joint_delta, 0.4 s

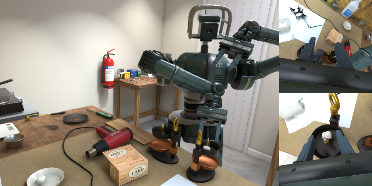R joints 104 14 -111 114 -125 90 120, 474 -45 1048, 67 -20 -71, -27 -96 1, 48. L joints 122 34 -83 113 -91 61 65, 439 -20 1322, 56 -56 -61, -53 -81 25, 45. Torso joints 464. Base. Camera 1201 -262 1394, -97 -7 -25, -8 100 5

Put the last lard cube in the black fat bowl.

R532497527521543523501499 L500500500500501500500500 B500500500
